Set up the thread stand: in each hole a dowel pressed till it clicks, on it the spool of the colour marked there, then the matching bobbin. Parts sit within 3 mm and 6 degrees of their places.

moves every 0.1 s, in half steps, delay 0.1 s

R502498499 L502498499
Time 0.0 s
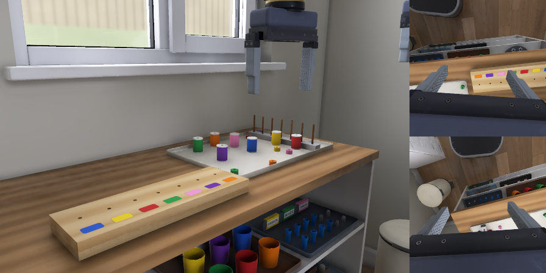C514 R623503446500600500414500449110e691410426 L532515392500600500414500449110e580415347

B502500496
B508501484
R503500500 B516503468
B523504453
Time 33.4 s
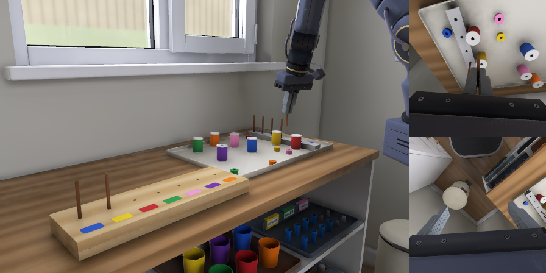C514 R649503486500600500400500492110e701410439 L561543509488596524411500455004e565425443

L428500409498476501500
L429502411498476501500
L429502413500476500500
L427502412500476500500
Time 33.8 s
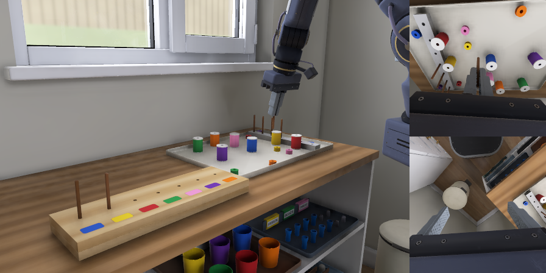C514 R649503486500600500400500492110e701410439 L548543493485597521419500442004e563422435

L427502412500476500500
L429502411500476500500
L429500411500476500500
L429500411498476501500
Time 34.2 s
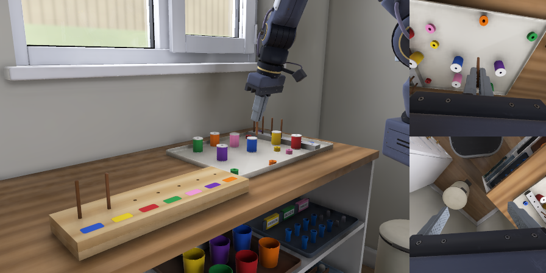C514 R649503486500600500400500492110e701410439 L533543474482597519430500429004e560420425

L427502412498476501500
L427502412500476500500
L429502411500476500500
L429500411500476500500
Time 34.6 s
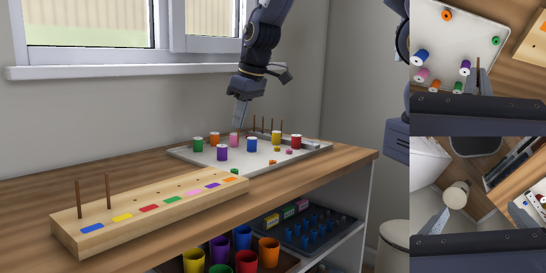C514 R649503486500600500400500492110e701410439 L518544456479597515443500418004e557420417

L429500411500476500500
L429502411500476500500
L429502411498476501500
L429502411500476503500e476516466
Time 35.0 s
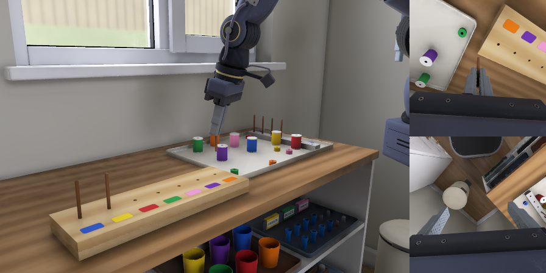C514 R649503486500600500400500492110e701410439 L503545437477597511459500409004e553422409

L429500411501474502500
L432500411500476500500
L430502412500476500500
L430502412498476501500
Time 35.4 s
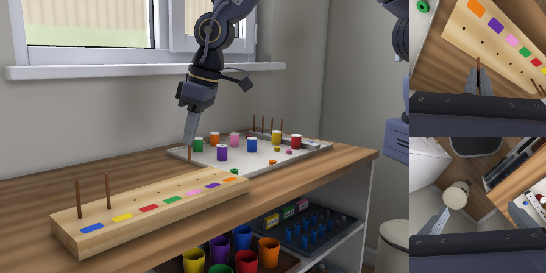C514 R649503486500600500400500492110e701410439 L487545419475597507475500403004e548426402

L432504411498476501500
L438504416500478500500
L449508428501480502500
L459512443500484503500
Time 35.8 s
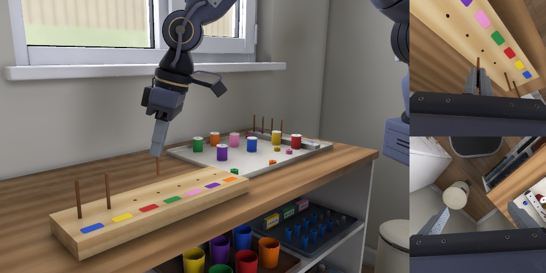C514 R649503486500600500400500492110e701410439 L472547399475597502494500400004e540434396

L471516459498490501500
L480514475500494500500
L488510486
L495508493
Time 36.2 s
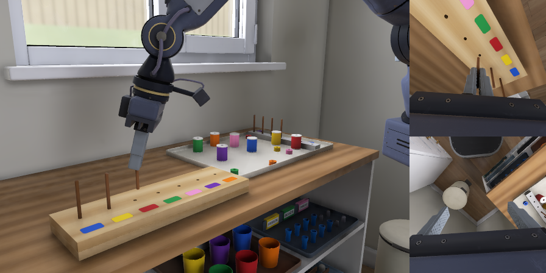C514 R649503486500600500400500492110e701410439 L466550391474597500501500400004e537439394

hold
hold
hold
hold
hold
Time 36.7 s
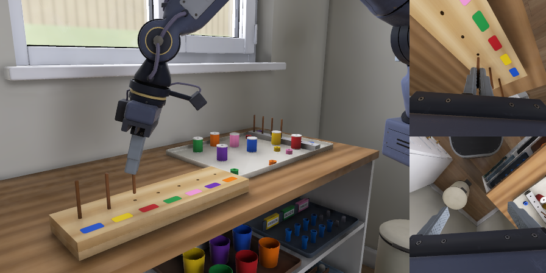C514 R649503486500600500400500492110e701410439 L465551391474597500501500400004e536439394

L501498502
hold
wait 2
L503508498
L503516498
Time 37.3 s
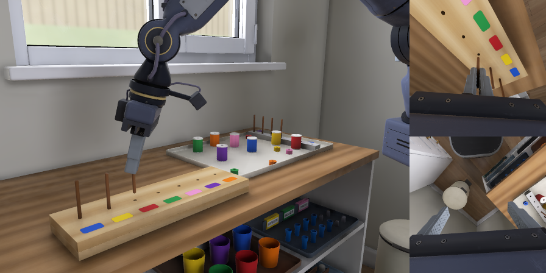C514 R649503486500600500400500492110e701410439 L465551391474597500501500400004e536439394

L503520498
L502516499
L502514499
L502512499
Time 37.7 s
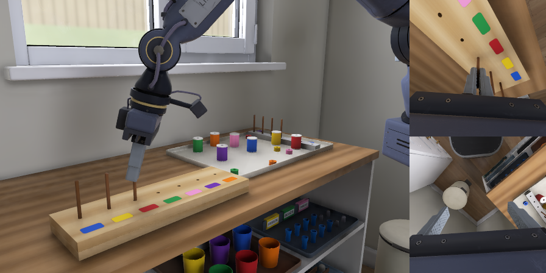C514 R649503486500600500400500492110e701410439 L465555391474597500501500400004e535441394

hold
hold
hold
L502510499
L502520499
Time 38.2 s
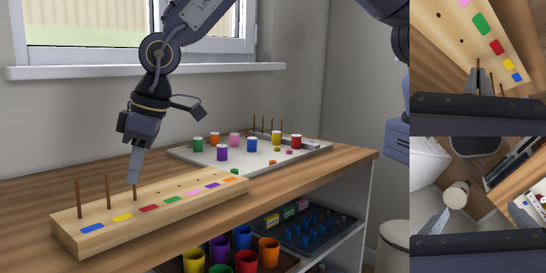C514 R649503486500600500400500492110e701410439 L465556391474597500501500400004e534442394

L502534499
L502540499
L502540499
L503532498
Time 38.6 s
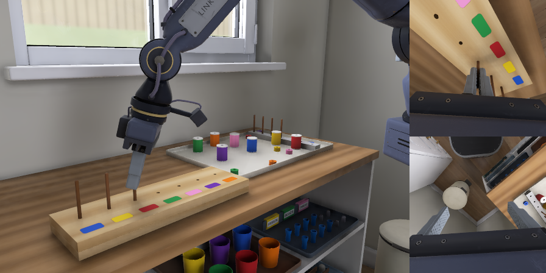C514 R650503486500600500400500492110e701410439 L465558391474596500501500400004e533444394

L503516498
L503498498
L503494498
hold
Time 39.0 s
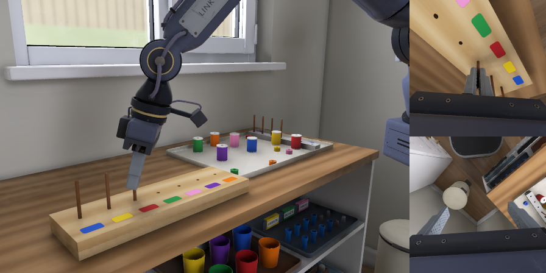C514 R649504486500600500400500492110e701410439 L465558391474597500501500400004e533444394

hold
hold
L503494498500500500518
hold
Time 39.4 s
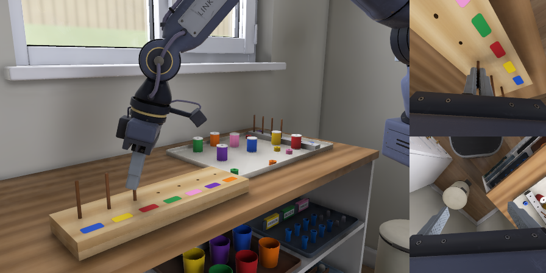C514 R649503486500600500400500492110e701410439 L465558391474597500501500400004e533444394

hold
hold
hold
hold
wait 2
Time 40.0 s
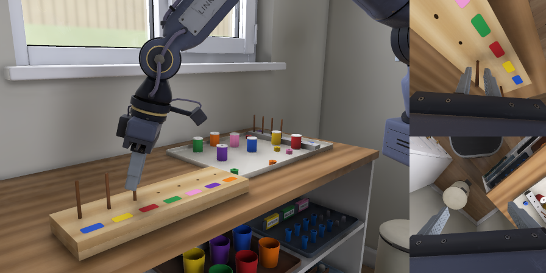C514 R649503486500600500400500492110e701410439 L465558391474597500501500400022e533443394

L502474499
L503448500
L506422505500502500500
L514410517500506500500
